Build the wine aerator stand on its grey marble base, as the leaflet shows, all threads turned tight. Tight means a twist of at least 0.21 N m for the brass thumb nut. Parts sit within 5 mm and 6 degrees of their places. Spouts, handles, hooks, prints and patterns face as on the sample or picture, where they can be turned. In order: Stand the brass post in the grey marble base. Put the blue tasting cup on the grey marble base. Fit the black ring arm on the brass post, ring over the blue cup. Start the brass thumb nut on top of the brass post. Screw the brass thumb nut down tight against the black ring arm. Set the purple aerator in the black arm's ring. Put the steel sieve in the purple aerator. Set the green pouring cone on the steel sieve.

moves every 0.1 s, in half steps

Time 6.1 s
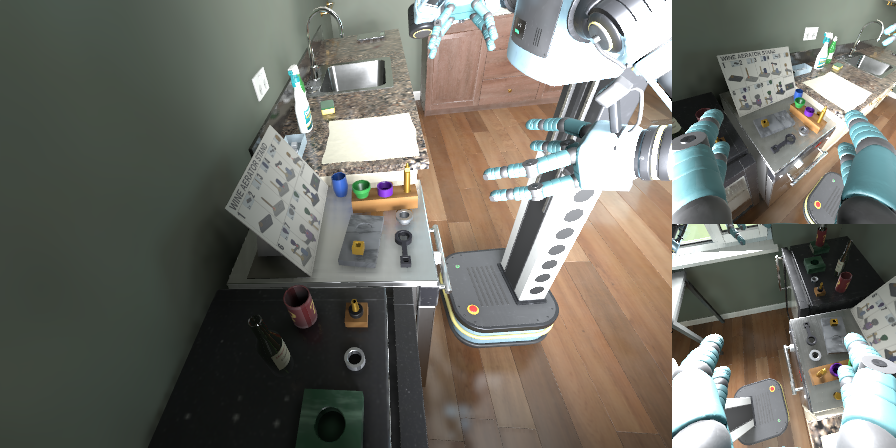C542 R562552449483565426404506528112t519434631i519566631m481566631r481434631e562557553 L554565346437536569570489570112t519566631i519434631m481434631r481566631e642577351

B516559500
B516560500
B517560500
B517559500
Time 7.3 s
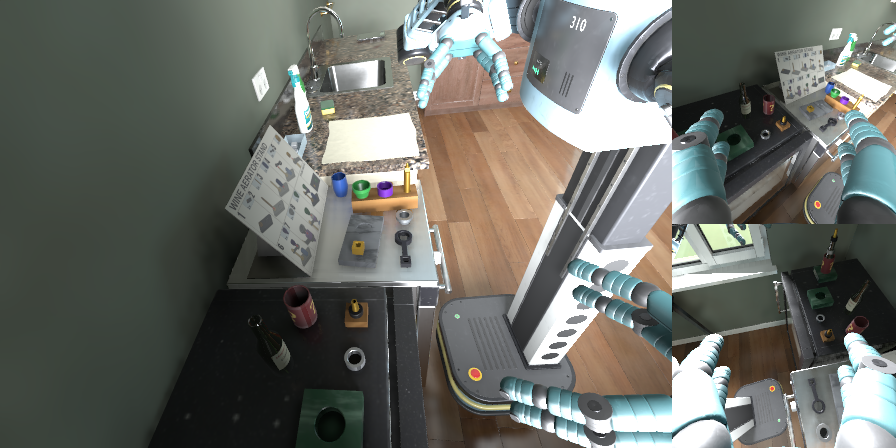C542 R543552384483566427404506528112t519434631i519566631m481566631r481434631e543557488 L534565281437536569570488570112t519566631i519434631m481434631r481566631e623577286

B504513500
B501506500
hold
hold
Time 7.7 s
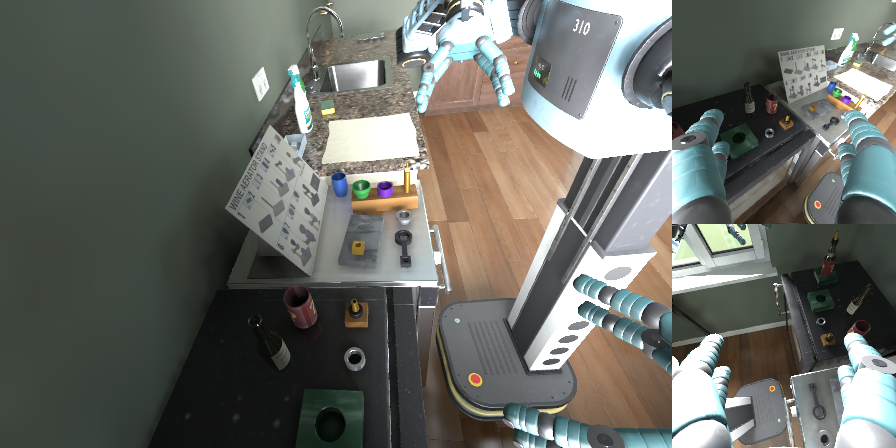C542 R542552380483565426404506528112t519434631i519566631m481566631r481434631e542557485 L533565276437536569570489570112t519566631i519434631m481434631r481566631e622577282

hold
hold
hold
hold
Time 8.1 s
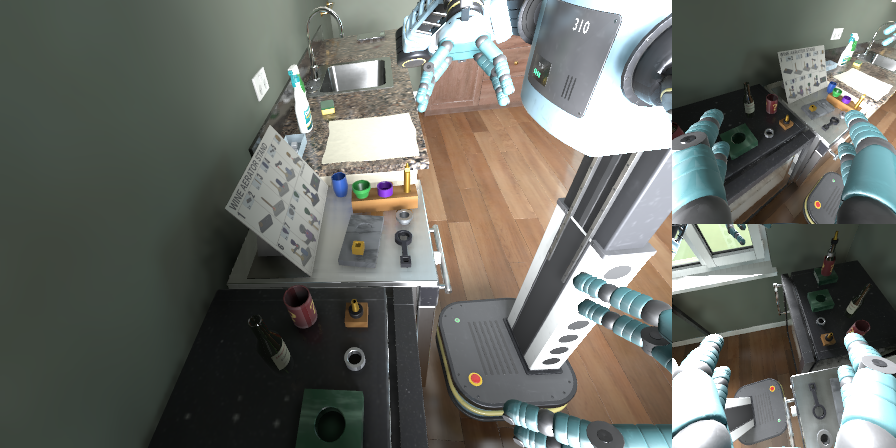C542 R542552380483565426404506528112t519434631i519566631m481566631r481434631e542557484 L533565277437536569570489570112t519566631i519434631m481434631r481566631e622577282

hold
R505498504
hold
hold
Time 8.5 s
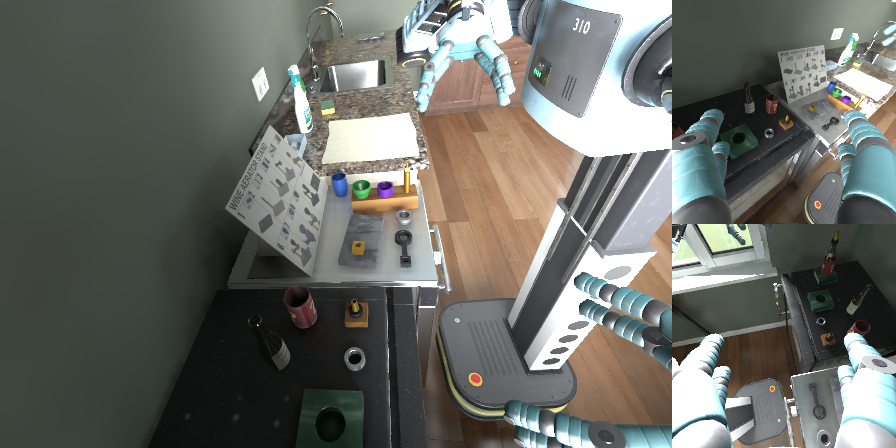C542 R542552380483565426404506528112t519434631i519566631m481566631r481434631e542557484 L533565277437536569570489570112t519566631i519434631m481434631r481566631e622577282

hold
R499512515512496497500t500504500i500496500m500496500r500504500
R499526535527492495500t500512500i500488500m500488500r500512500
R494546564534490494500
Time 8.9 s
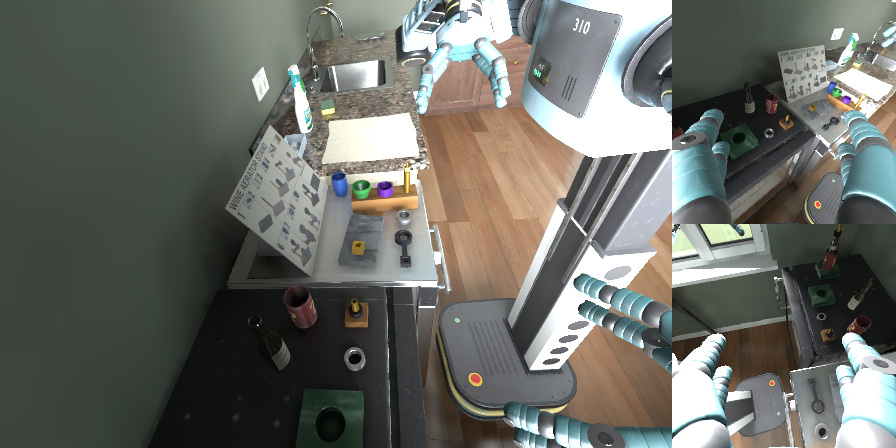C542 R542554382485570430404506526107t519439631i519562632m481562632r481438632e542556485 L533565276437536569570489570112t519566631i519434631m481434631r481566631e622577282

R493562585534490494500t500511500i500489500m500489500r500511500
R491576598529492494500t500511499i500490499m500490499r500510499
R493580603525492494500t500511500i500489500m500489500r500511500
R492582605522494495500t500511500i500489500m500489500r500511500
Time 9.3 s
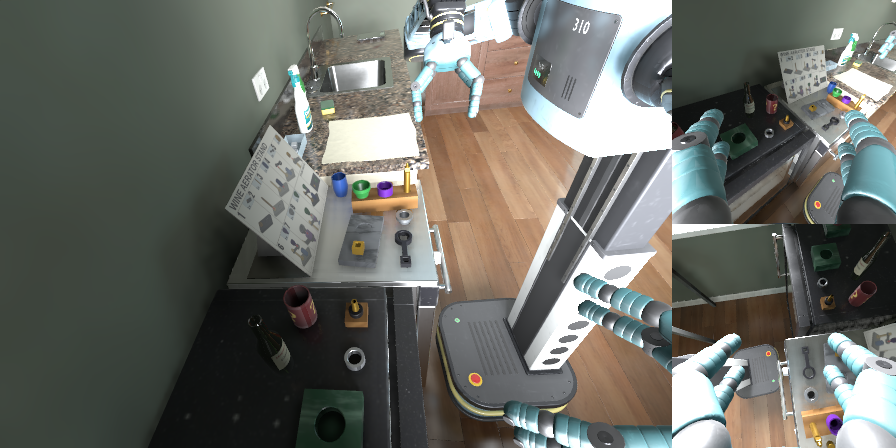C542 R540566397491582443403505522079t519453631i519549631m481549631r481451631e550558495 L533565276437536569570489570112t519566631i519434631m481434631r481566631e622577282

R492582605521494497500t500512500i500488500m500488500r500512500
R491584602523494498500t500512500i500489500m500489500r500511500
R491584602526492497500t500512500i500489500m500489500r500511500
R490584601526492497500t500512500i500488500m500488500r500512500
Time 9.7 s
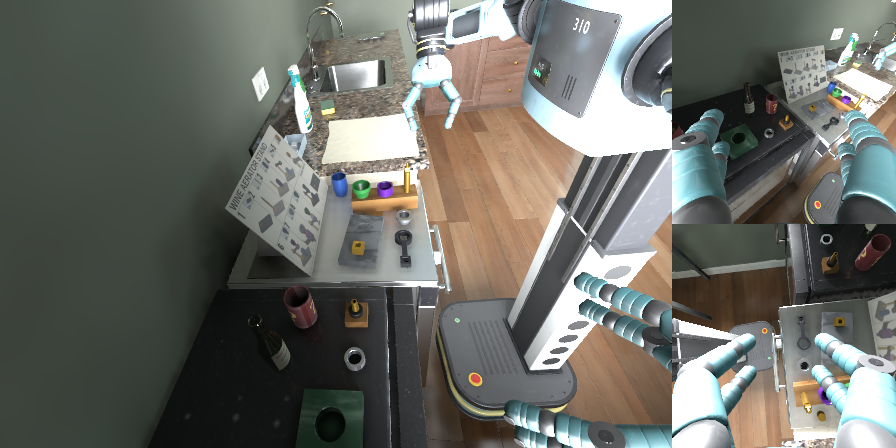C542 R538581415495589454402504518052t519467631i519536631m481536631r481464631e566557508 L533565277437536569570489570112t519566631i519434631m481434631r481566631e622577282

R491582602526492497500t500512500i500488500m500488500r500512500
R491584602525494499500t500505500i500488500m500488500r500512500
R491584602525494499500t500505500i500494500m500494500r500506500
R492586600525494499500t500503500i500494500m500494500r500506500
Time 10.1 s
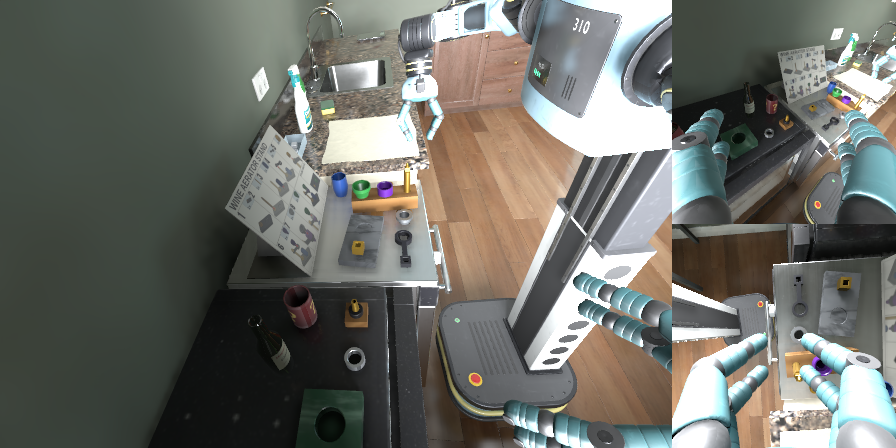C542 R536594430497594465401503515031t519477631i519525631m481525631r481475631e578553515 L533565277437536569570489570112t519566631i519434631m481434631r481566631e622577282

R493586599527494499500t500506499i500493498m500493498r500507498
R493588594529492498500t500501500i500498500m500498500r500502500
R492588587534490498500i500499500m500499500r500501500
R493578567538490500500
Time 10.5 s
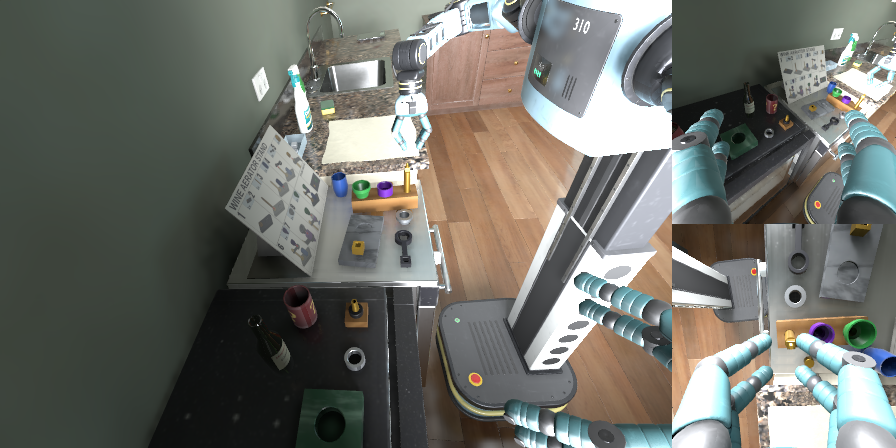C542 R534611449500599483401502510023t519480631i519520631m481520631r481480631e584551517 L533565277437536569570489570112t519566631i519434631m481434631r481566631e622577282

R496564547537490502500
R500540524526492501500
R500518509
hold
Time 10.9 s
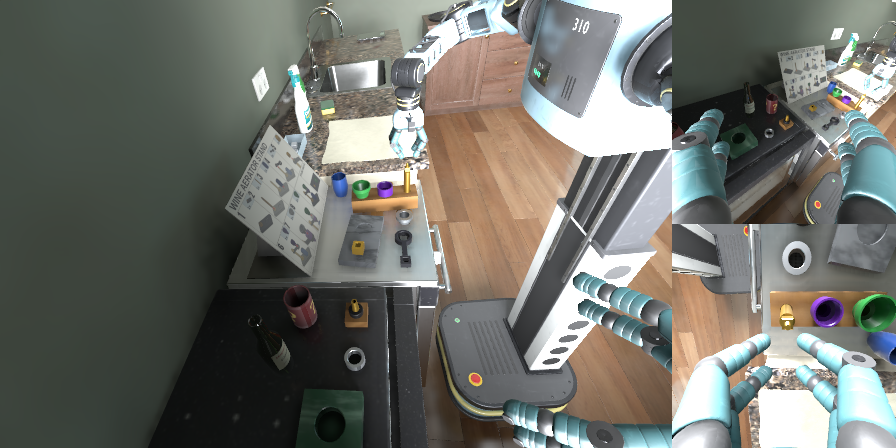C542 R533620456500600499400500505024t519480631i519520631m481520631r481480631e581556515 L533565277437536569570489570112t519566631i519434631m481434631r481566631e622577282

R502500501502500501500
hold
hold
R498512495
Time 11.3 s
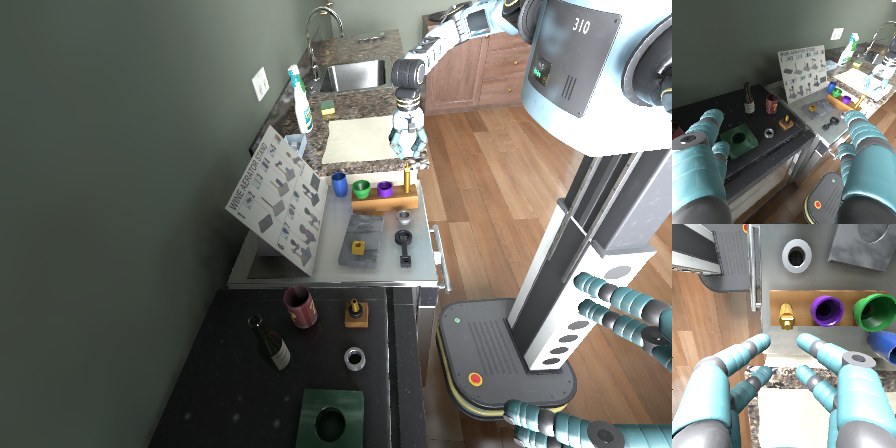C542 R533620456500600500400500505024t519480631i519520631m481520631r481480631e581556515 L533565277437536569570489570112t519566631i519434631m481434631r481566631e622577282

R494528488500502500500
R495540491
R498544495t500505500i500495500m500495500r500505500
R500540500
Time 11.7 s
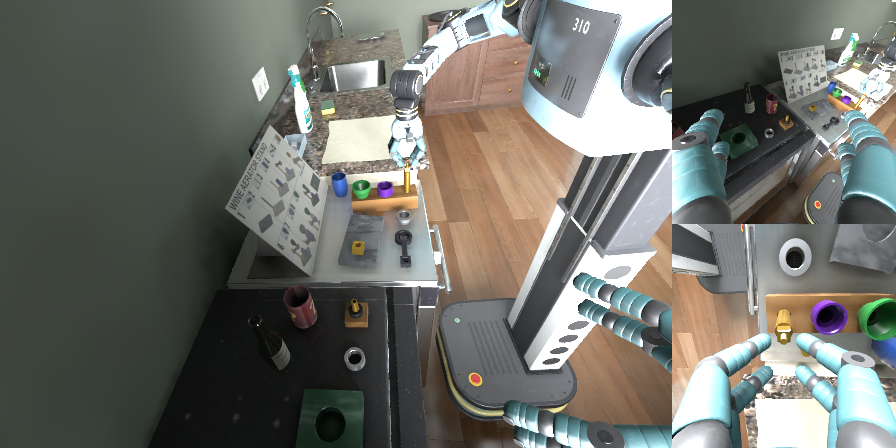C542 R532627454500600500400500506020t519482631i519518631m481518631r481482631e580560513 L533565277437536569570489570112t519566631i519434631m481434631r481566631e622577282

R502532501t500505500i500495500m500495500r500505500
R502518501t500505500i500495500m500495500r500505500
Rt500505500i500495500m500495500r500505500
Rt500505500i500495500m500495500r500505500
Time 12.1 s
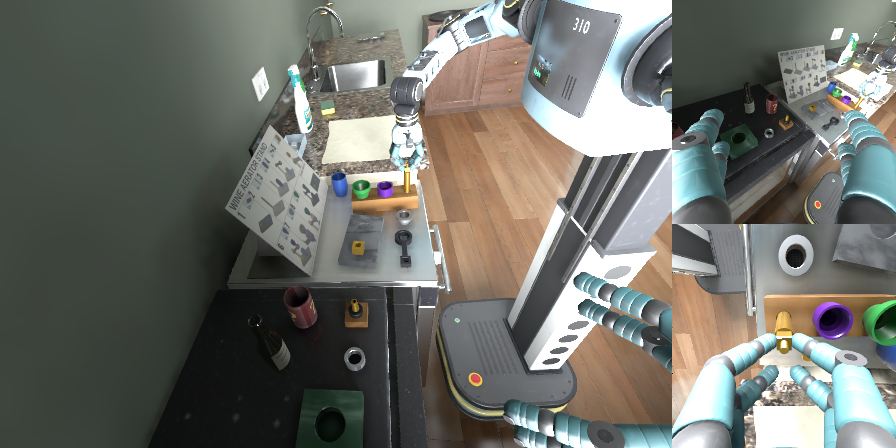C542 R532630454500600500400500506011t519487632i519514632m481513631r481487631e580561513 L533565277437536569570489570112t519566631i519434631m481434631r481566631e622577282

Rt500508496i500486494m500487494r500513494
Rt500516492i500474486m500477487r500523487
Rt500518490i500472483m500476485r500524485
Rt500515492i500475486m500483490r500517490
R504500502t500517492i500474486m500483490r500517490
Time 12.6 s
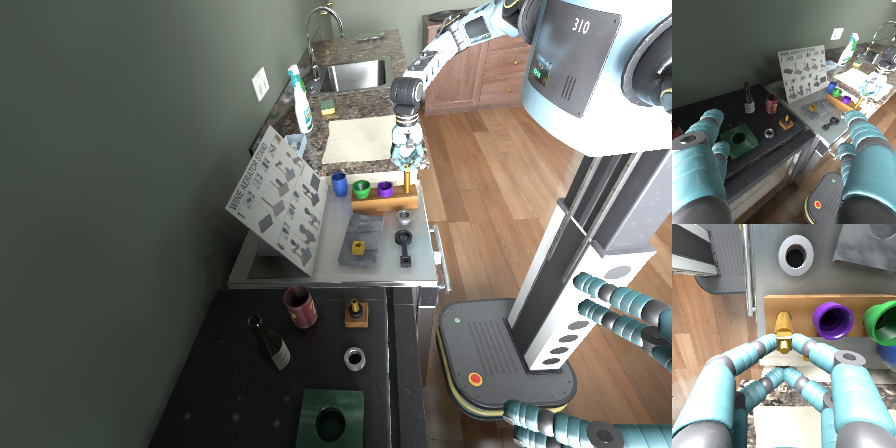C542 R532630454500600500400500506008t519488630i519512631m481505628r481495628e580561513 L533565277437536569570489570112t519566631i519434631m481434631r481566631e622577282

R504498502m500482490r500518490
Rt500519491i500472484m500480488r500520488
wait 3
R504494502
R504476502
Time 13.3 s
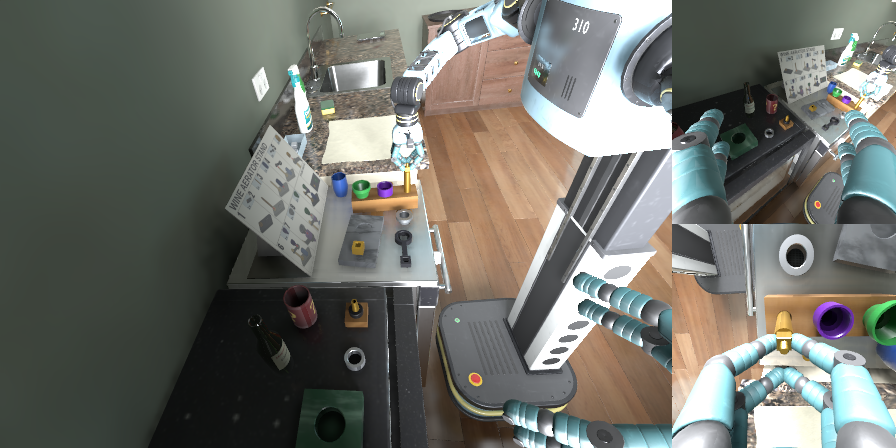C542 R533630454500600500400500506007t519488630i519512631m481505628r481495628e580561513 L533565277437536569570489570112t519566631i519434631m481434631r481566631e622577282

R504452502
R502432501
R501422498
R490426484500504500500
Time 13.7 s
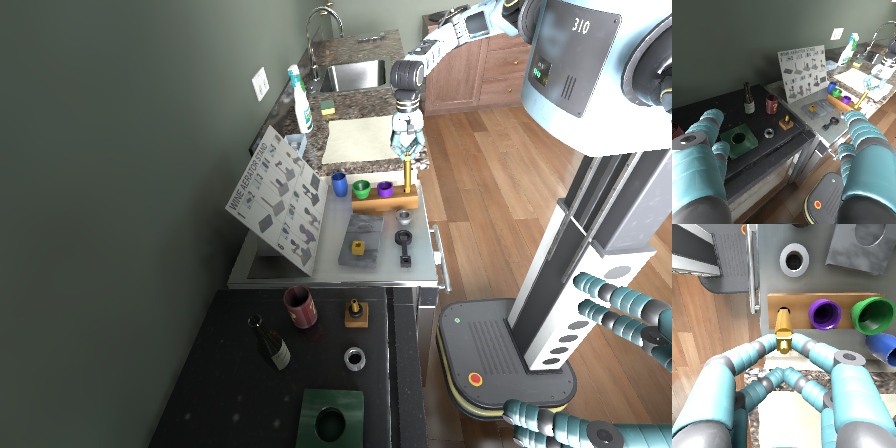C542 R532619454500600500400500506007t519488630i519512631m481505628r481495628e580558514 L533565277437536569570489570112t519566631i519434631m481434631r481566631e622577282

R475436468500508500500e454508480
R451454439500510500500e423534457
R433470417500510500500
R421482401500508500500
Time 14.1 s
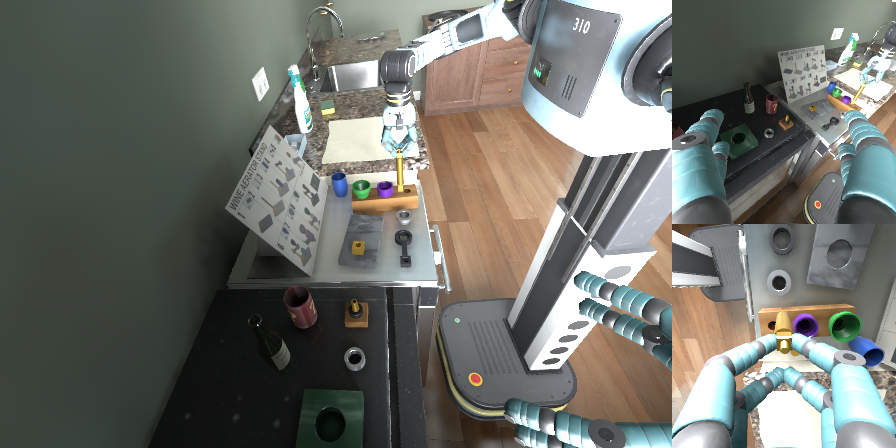C542 R524611444500600500401500512007t519488630i519512631m481505628r481495628e569562508 L533565277437536569570489570112t519566631i519434631m481434631r481566631e622577282

R417490394500508500500
R418496393
R420500393499506502500t500518492
R419504395498506504500
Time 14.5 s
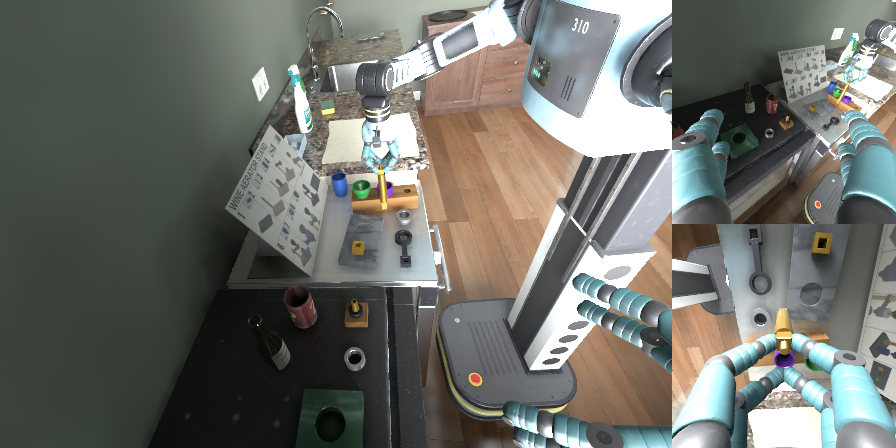C542 R509611425501600501401501516007t519488630i519512631m481505628r481495628e552569490 L533565276437536569570489570112t519566631i519434631m481434631r481566631e622577282

R417506394500506504500
R418512397498508504500
R423518401499508502500t500517492m500481489r500519489
R436526421498510504500
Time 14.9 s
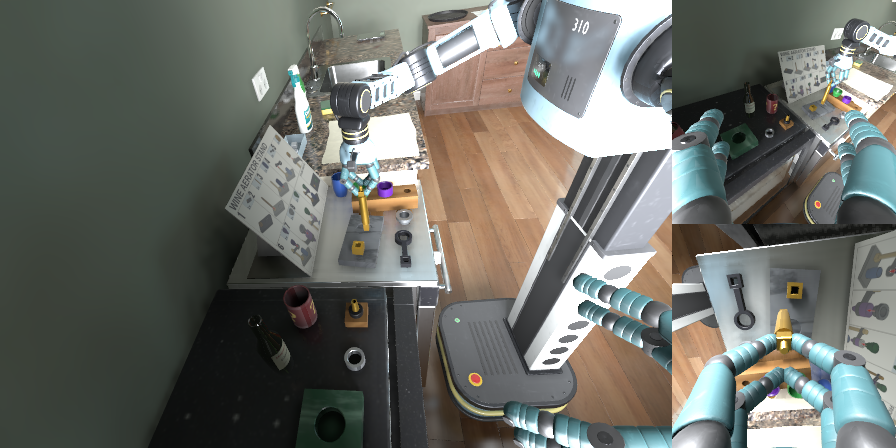C542 R495613407501600501402501520007t519488631i519512631m481505628r481495628e541569470 L533565276437536569570489570112t519566631i519434631m481434631r481566631e622577282

R454528443498510504500i500473485m500482490r500518490
R474522470
hold
hold
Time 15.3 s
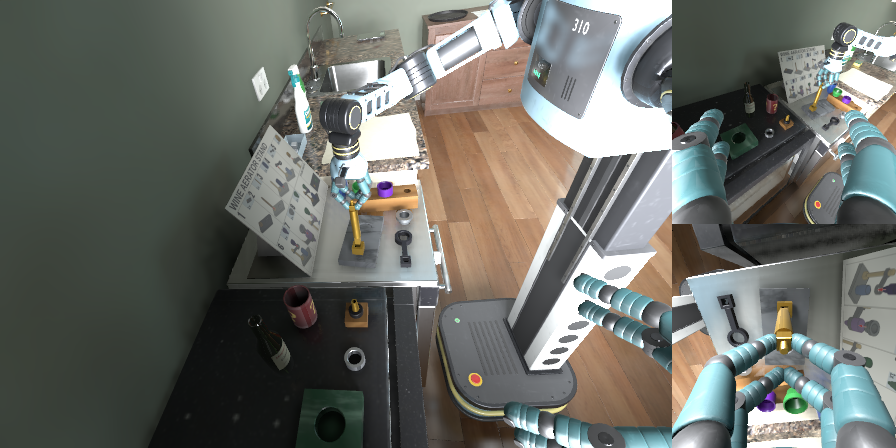C542 R490617401500600501403500524008t519488630i519512631m481505628r481495628e538568460 L533565276437536569570489570112t519566631i519434631m481434631r481566631e622577282

hold
hold
Rt500516493i500474486
R502500501499500502500
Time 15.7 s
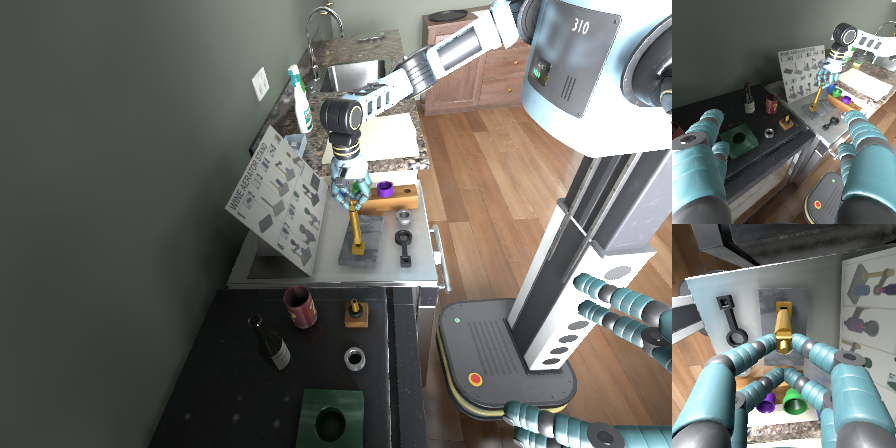C542 R490617401500600500403500524008t519488631i519512631m481505628r481495628e538569461 L533565276437536569570489570112t519566631i519434631m481434631r481566631e622577282

R502502501
R504502502496500503500
R504504502
R502506501496500503500m500483491r500517491
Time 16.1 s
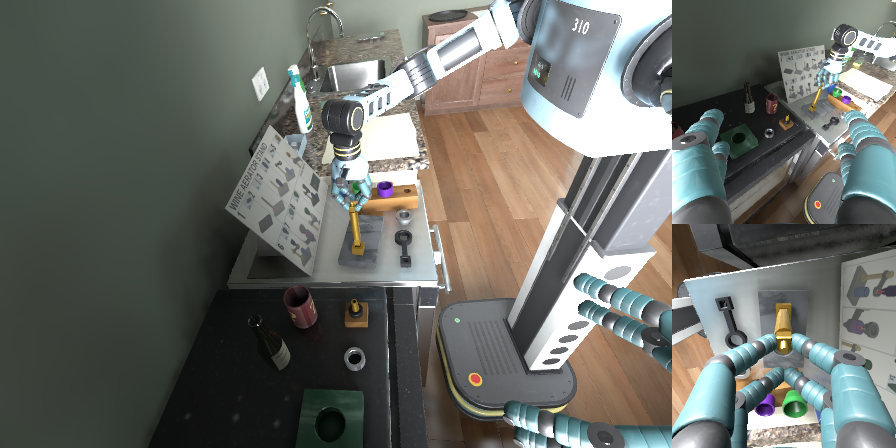C542 R490618401499600499403499524008t519488631i519512631m481505628r481495628e539569461 L533565276437536569570489570112t519566631i519434631m481434631r481566631e622577282

R501512503
R501516503
R503518504
R503516504t500515493i500475487m500484491r500516491
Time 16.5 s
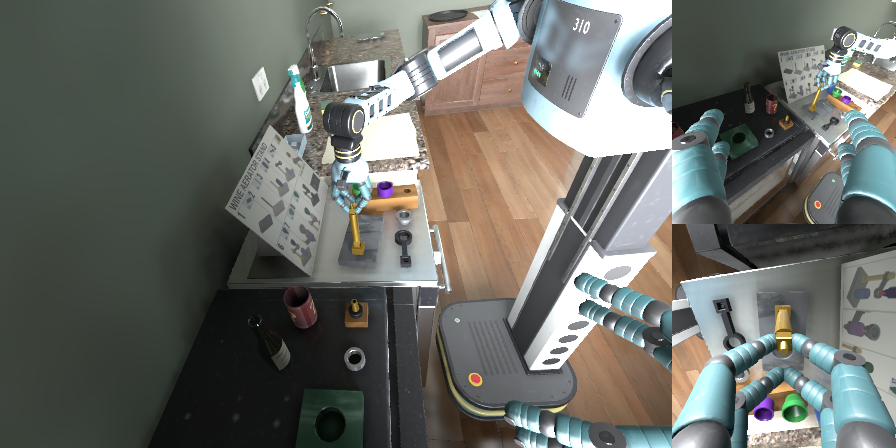C542 R490620401498600498403498524007t519488630i519512631m481505628r481495628e539570461 L533565276437536569570489570112t519566631i519434631m481434631r481566631e622577282

R503516504
hold
Ri500475486m500483490r500517490
Rt500516493i500474485m500482489r500518489
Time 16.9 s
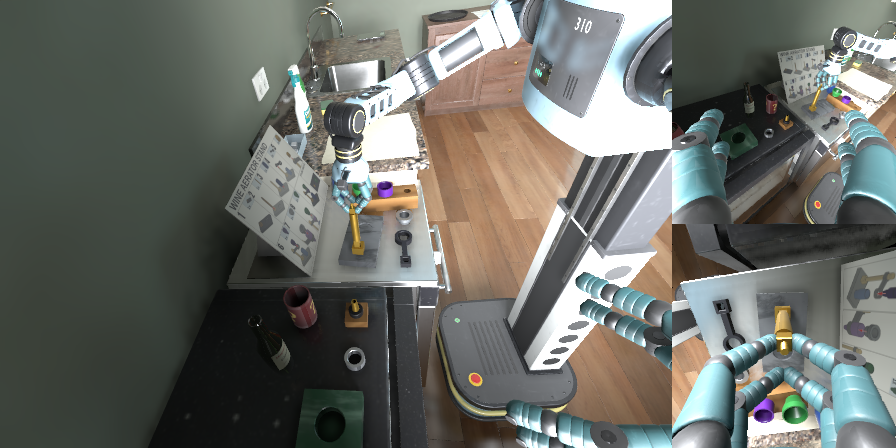C542 R490620401497600497403498524007t519489630i519512630m481505628r481495628e539570462 L533565276437536569570489570112t519566631i519434631m481434631r481566631e622577282

Ri500473485m500481489r500519489
R503512504t500517493i500471484m500480488r500520488
R503506504t500518492m500479487r500521487
R501498503
R501492503e494488499
R501486503t500517492
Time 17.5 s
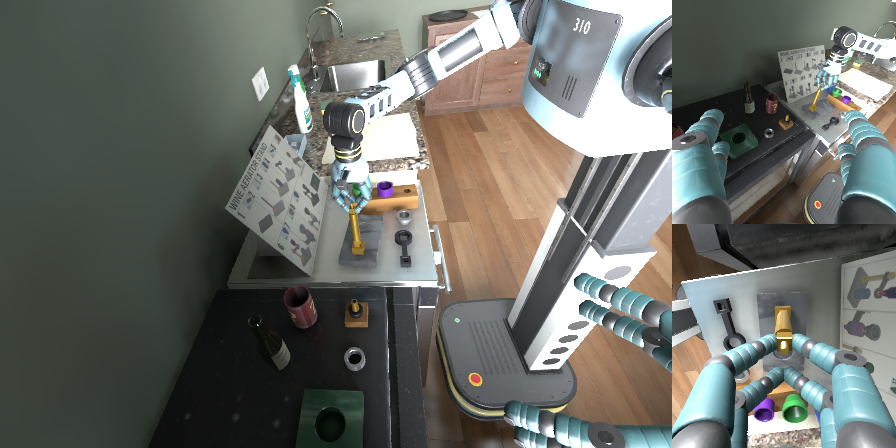C542 R490620401498600498403499524007t519489630i519512631m481505628r481495628e539570462 L533565276437536569570489570112t519566631i519434631m481434631r481566631e622577282

hold
Rt500517492i500472484m500480488r500519488
hold
Rt500516493m500481489r500519489
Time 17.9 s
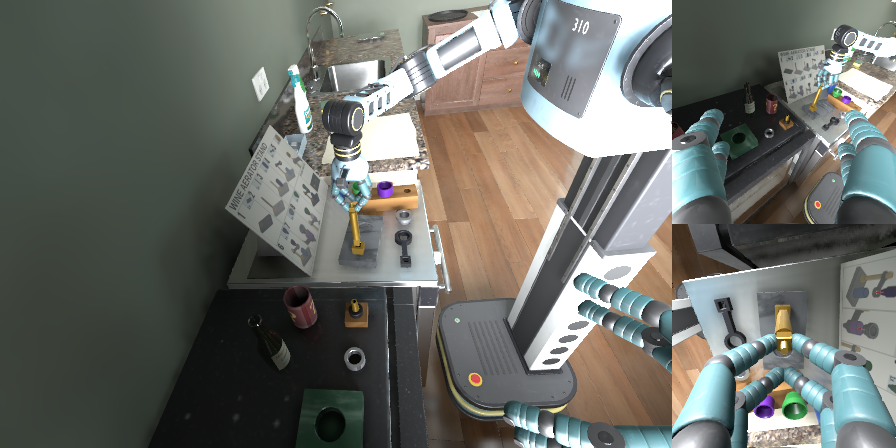C542 R490618401498600498403499524008t519489630i519512631m481505628r481495628e539569462 L533565276437536569570489570112t519566631i519434631m481434631r481566631e622577282

hold
hold
R503498504i500473485m500482489r500518489
R505500504500498500500
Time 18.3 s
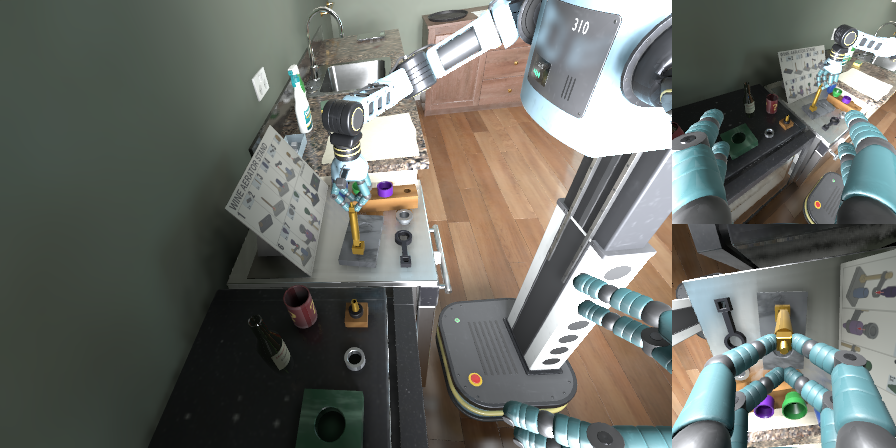C542 R490618401498600499403499524008t519488630i519512631m481505628r481495628e539569462 L533565276437536569570489570112t519566631i519434631m481434631r481566631e622577282

R505504504r500518490
R505510504m500482490
R503514504500500500500
R501516503
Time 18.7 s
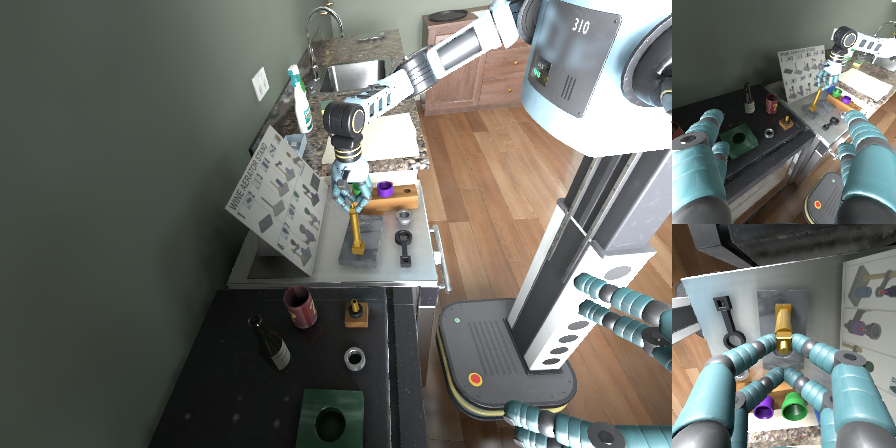C542 R490620401498600499403499523008t519488630i519512631m481505628r481495628e539569462 L533565276437536569570489570112t519566631i519434631m481434631r481566631e622577282

R502512501
hold
hold
Rt500515493i500474486m500483490r500517490
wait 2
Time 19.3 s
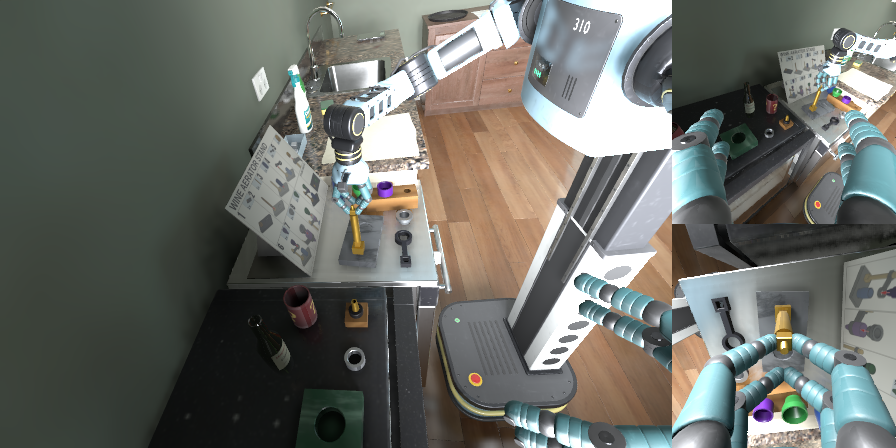C542 R490621401498600499403499523008t519488630i519512631m481505628r481495628e539570462 L533565276437536569570489570112t519566631i519434631m481434631r481566631e622577282

R503512504
R503520504t500516493i500473485m500482489r500518489
R503528504
R503530504
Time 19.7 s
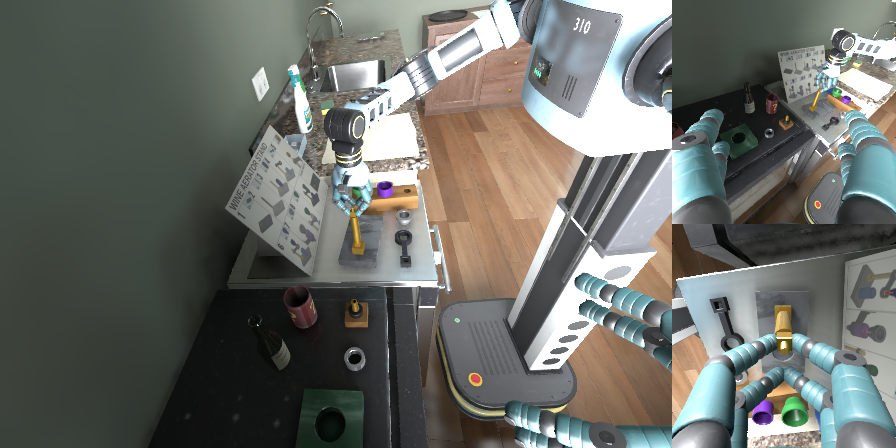C542 R490623401498600498403499523007t519489630i519512631m481505628r481495628e539570462 L533565276437536569570489570112t519566631i519434631m481434631r481566631e622577282

R503532504
R503530504
hold
hold
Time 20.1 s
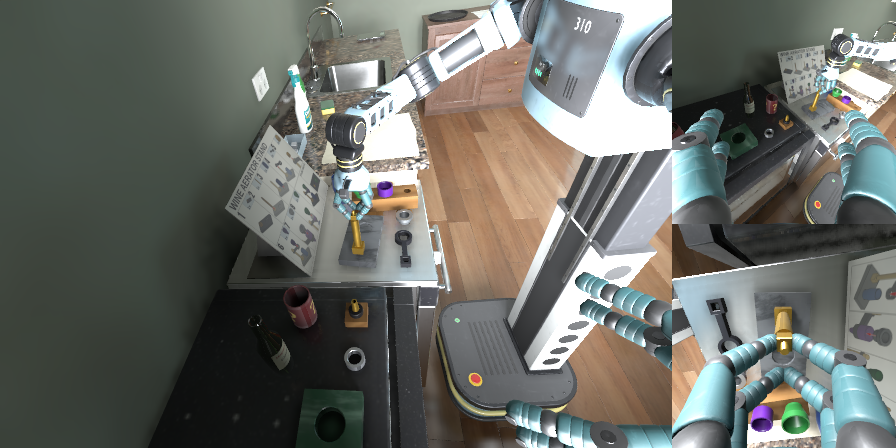C542 R490626401498600498403498523007t519489630i519512630m481505628r481495628e540572461 L534565276437536569570489570112t519566631i519434631m481434631r481566631e622577282

Rt500517492m500481489r500519489
hold
hold
R501508503t500518492i500472485m500480488r500520488
R503502504t500514494i500478489m500484491r500516491
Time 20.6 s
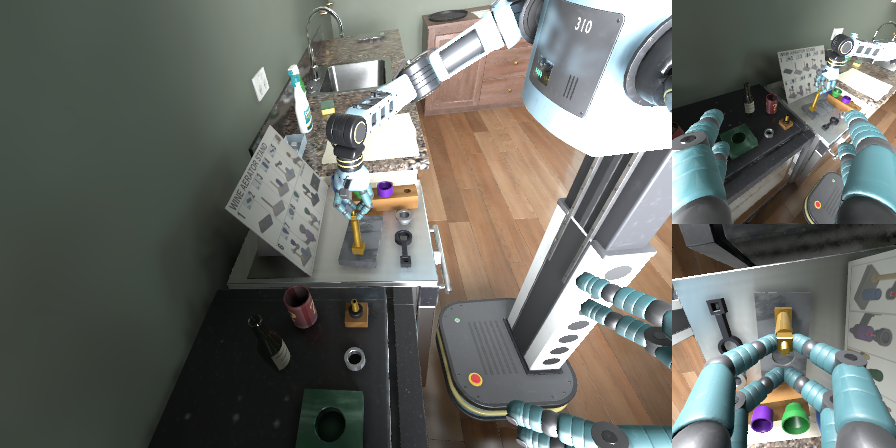C542 R490626401498600498403498523007t519489630i519513630m481505628r481495628e540572462 L534565276437536569570489570112t519566631i519434631m481434631r481566631e622577282

R501502503t500505498i500492497m500495497r500505497
Rt500499500i500501500m500501500r500499500
R503502504503500499500t500497500i500503500m500503500r500497500
Rt500495500i500505500m500505500r500495500
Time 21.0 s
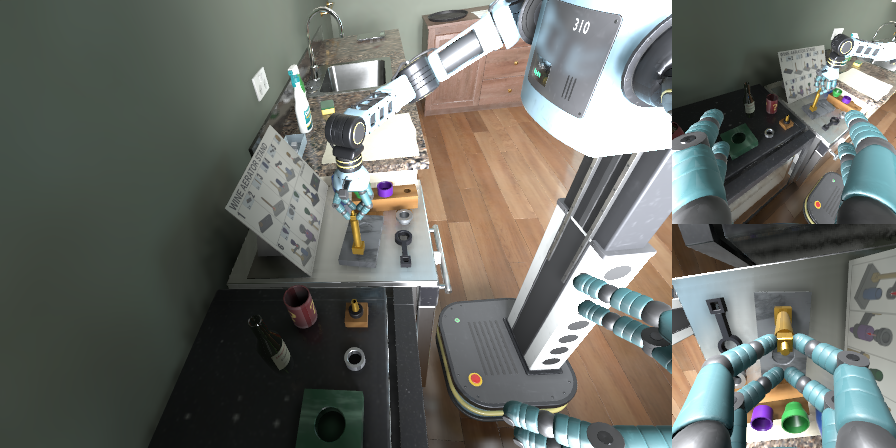C542 R490626401498600499403499523012t519486630i519515631m481508629r481492629e540572461 L533565276437536569570489570112t519566631i519434631m481434631r481566631e622577282

Rt500492500i500507500m500510501r500490501
Rt500492501i500507500m500511502r500489502
Rt500496501i500503500m500509502r500491502
R504494502t500494500i500505500m500510501r500490501
